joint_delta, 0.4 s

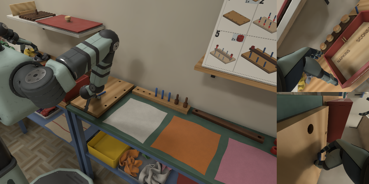R joints 106 2 15 122 -34 56 -122, 441 -24 37, 70 -10 -71, 15 99 0, 18, tips 12 18 104, 12 61 106, 5 36 62, -8 34 56. L joints 147 9 -66 131 -57 1 -45, 361 423 208, 0 0 -100, -100 0 0, 81, tips 13 10 103, 18 -89 104, 3 -89 105, -11 -90 102. Torso joints 721. Base. Camera -165 -699 694, 69 44 -58, 55 -84 2

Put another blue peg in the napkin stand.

R500500500499502499502488t501508501i501491499m500500501r500500500
